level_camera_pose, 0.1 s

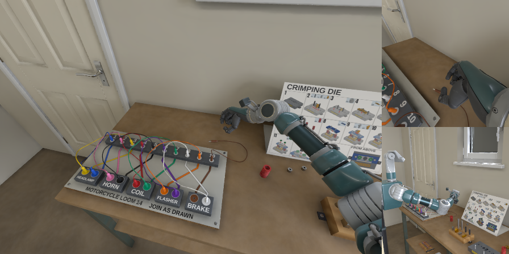R 131 483 502, -53 84 -8, -17 -1 98, 11, tips 17 28 106, 17 66 107, 6 43 74, -10 41 66, -22 39 60. Base. Camera 1431, 0 69 72, 100 0 0
R533621376447584492483499598011t500500500i500500500m500500500r500500500l500500500 B500500500

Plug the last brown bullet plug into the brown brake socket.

R533631376447584492483498598012i500500501l501500499
